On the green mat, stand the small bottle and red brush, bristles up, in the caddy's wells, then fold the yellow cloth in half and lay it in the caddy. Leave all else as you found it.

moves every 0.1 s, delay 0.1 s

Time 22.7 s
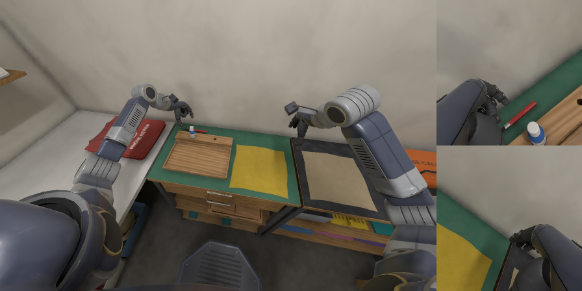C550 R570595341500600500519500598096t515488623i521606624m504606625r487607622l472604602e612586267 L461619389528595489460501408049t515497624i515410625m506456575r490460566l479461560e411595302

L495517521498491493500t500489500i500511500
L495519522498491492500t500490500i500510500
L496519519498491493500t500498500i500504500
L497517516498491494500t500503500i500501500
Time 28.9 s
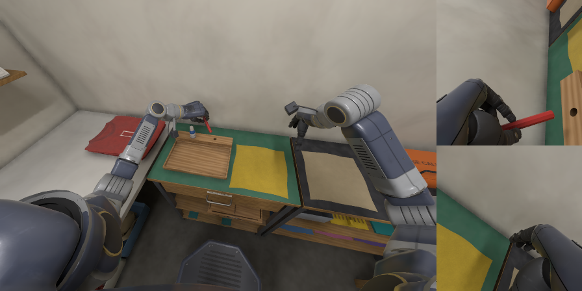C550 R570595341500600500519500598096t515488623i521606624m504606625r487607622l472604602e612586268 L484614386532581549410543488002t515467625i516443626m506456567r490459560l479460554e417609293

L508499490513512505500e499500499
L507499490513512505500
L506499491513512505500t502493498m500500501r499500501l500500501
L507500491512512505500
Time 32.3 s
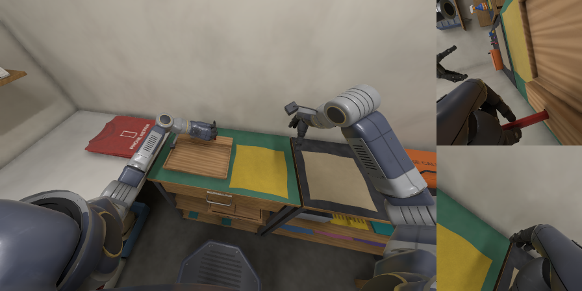C550 R570595341500600500519500598096t515488623i521606624m504606625r487607622l472604602e612586268 L495625376554549569421500562002t516467625i516443626m506456568r490459561l479460555e421614290

L499511499
L500506499
hold
hold
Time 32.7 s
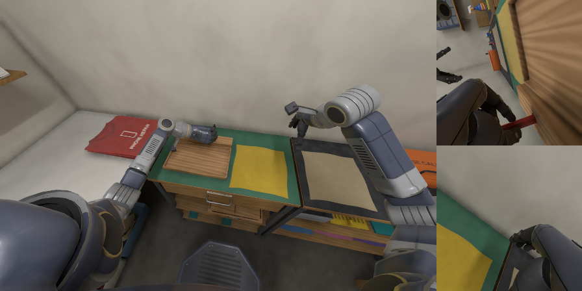C550 R570595341500600500519500598096t515488623i521606624m504606625r487607622l472604602e612586268 L495630376554549569421500562002t516467625i516443626m506456568r490459561l479460555e422615288

hold
Lt500497499i501503499
Lt499500500i500501500
Lt500501500i500498500
Lt500503500i499497500
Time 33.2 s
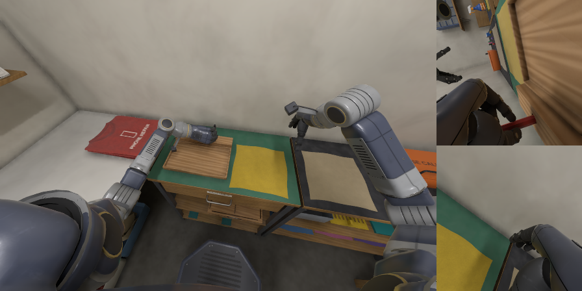C550 R570595341500600500519500598096t515488623i521606624m504606625r487607622l472604602e612586268 L495630376554549569421500561003t516467625i516442626m506456568r490459561l479460555e422615289

Lt500504500i499496500
Lt500507500i499491500m500500501r500500501l500500501
Lm500500502r500500502l500501502
Lt500503500m500500502r500501503l501501503
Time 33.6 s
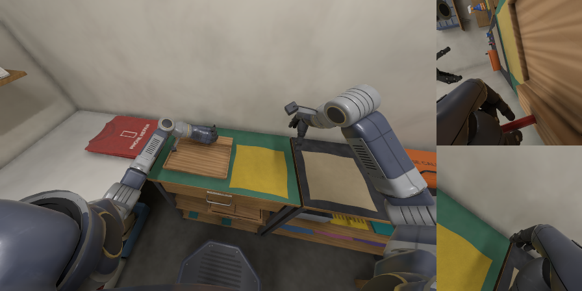C550 R570595341500600500519500598096t515488623i521606624m504606625r487607622l472604602e612586268 L495630376554549569421500562010t515472625i515438626m506456569r490459561l478460555e422615289

Lm500500502r500501503
Lm500500502r500500502l500500502
Lm500500502r500500502l500500502
Lm500500502
Lm500500502
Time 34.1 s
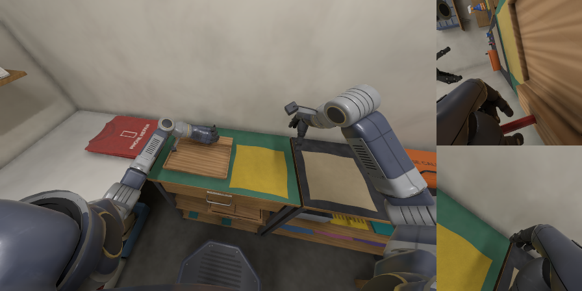C550 R570595341500600500519500598096t515488623i521606624m504606625r487607622l472604602e612586268 L495630376554549569421500562016t515475625i515432626m506456573r490460566l478461560e422615289

hold
L497498496
L493494491m500500501
L489488486
L487481482
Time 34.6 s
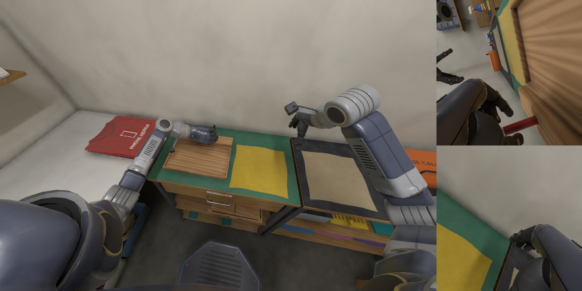C550 R570595341500600500519500598096t515488623i521606624m504606625r487607622l472604602e612586267 L493628373554549569421500561016t515475625i515432626m506456574r490460566l478461560e421616287

L487476481e488499491
L488474484
L490477488
L493483491
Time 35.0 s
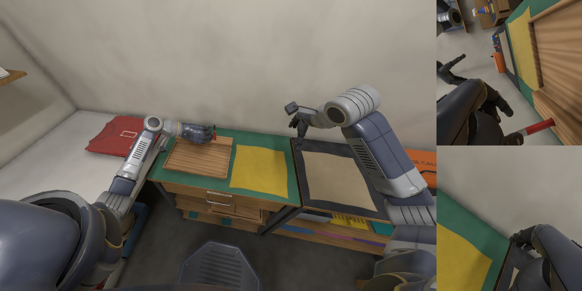C550 R570595341500600500519500598096t515488623i521606624m504606625r487607622l472604602e612586268 L488618366554549569421500561016t515475625i515432626m506456574r490460566l478461560e417616283

L496489494
hold
hold
hold
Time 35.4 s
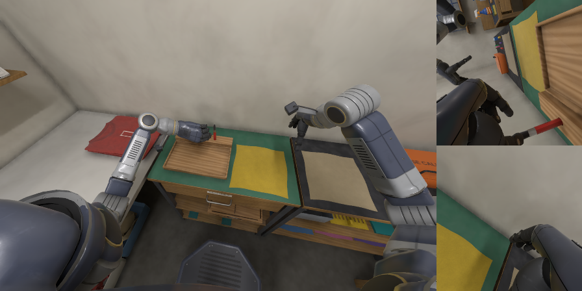C550 R570595341500600500519500598096t515488623i521606624m504606625r487607622l472604602e612586268 L486615365554549569421500561016t515475625i515432626m506456574r490460566l478461560e415616282

Lt500501500i500498500m500500501
Lt499509501i500489501m499500511
Lt499522501i503477501m498486534
Lt500528500i506469499m499464546
Lt501528498i507475498m499442538
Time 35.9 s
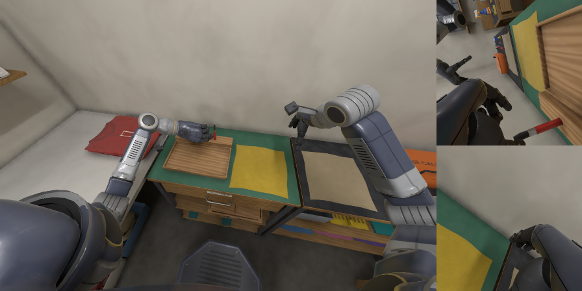C550 R570595341500600500519500598096t515488623i521606624m504606625r487607622l472604602e612586268 L486615365554549569421500562040t514489626i517415627m505452598r490460566l478461560e415616282

Lt501519497i506485497m502456518
Lm502471503
Lm501488499
hold
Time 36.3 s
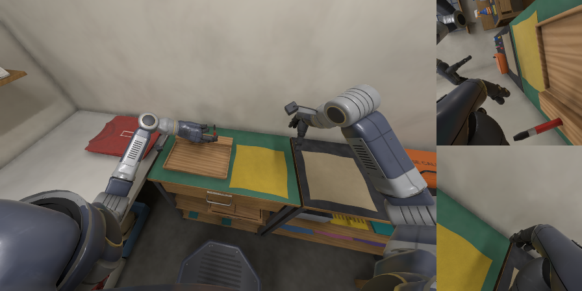C550 R570595341500600500519500598096t515488623i521606624m504606625r487607622l472604602e612586268 L486615365554549569421500562096t515512623i523395624m506398626r490460566l478461560e415616282

hold
Ri501500500r500492501l500499501
Ri502500500m501500500r500462496l502480507
Rm502500500r502437471l505448498
Ri502500500m502500500r502446450l507437471
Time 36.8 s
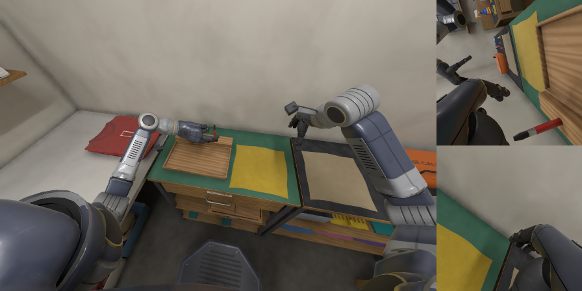C550 R570595341500600500519500598096t515488623i522605624m504606625r487594623l472600605e612586268 L486615365554549569421500562096t516512623i524394624m506394625r490460566l478461560e415616282

Rr502473451l505458452
Rr501495472
Rl500500482
hold
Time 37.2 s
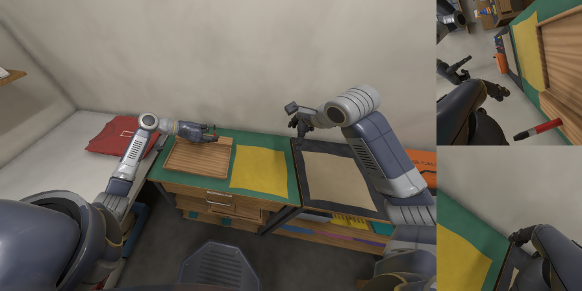C550 R570595341500600500519500598096t515488623i524605624m506606625r489540572l479537570e612586268 L486615365554549569421500562096t516512623i524394624m506394625r490460566l478461560e415616282

R500502498t500508501i500489501m500492500r500500499l501500498 L500499499499499500500t499492501i500508501m500508500
R500508497t500512501i500485501m500488500 L501499499497496499500t499488501i500512501m500512500
R500514496500499500500t500512501i500487500m500488500 L502499498495492499500t500486501i500513500m500512500
R501519495500498500500t500512500i500489500m500488500 L503499497492489498500t500487500i500511500m500512500
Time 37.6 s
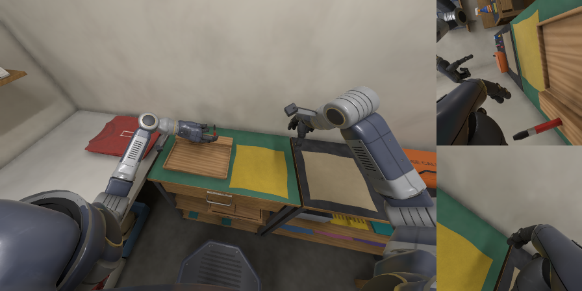C550 R570597341500600500519500598088t515495624i524595626m506599625r490540567l479538560e612587267 L486615365552550569420502559089t515505624i524402626m506401625r490460566l478461560e416616281

R502524493500496500500t500513500i500488500m500488500 L504500496490487497500t500487500i500512500m500512500
R501529492501495500500t500513500i500489500m500488500 L507501496490486497500t500487500i500512500m500512500
R501532492501495500500t500505500i500495500m500494500e498521477 L509501495490485498500t500494500i500505500m500506500
R501533492500495500500t500504500i500498500m500495500e498519477 L510502494490485498500t500496500i500504500m500505500
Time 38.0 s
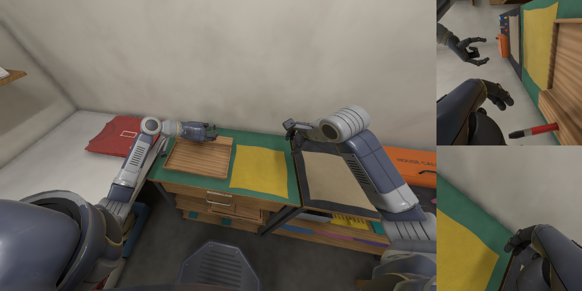C550 R571607338500600500513500599057t515510624i524581625m506584625r490540566l479539560e611595260 L488615364541558570410512542058t515489624i524417625m506416625r490460566l478461560e418619278

R501533492500495500500t500498500m501500500e495519477 L511502494490486497500m500502500
R501533493501496500500t500507499i500495499m500496499r500501499l500501499e493520476 L512503493489486497500t501488499i500507500m500506499r500499498l501500498
R501532493501496500500t500502500i500499500m500498500e493518477 L513504493489485497500t500497500i500502500m500502500r500499500l501500500
R501531493500495500500t500508500i500497500m500496500r500500499 L514504493490485497500t501488498i500507499m500507498r500500498l500500498
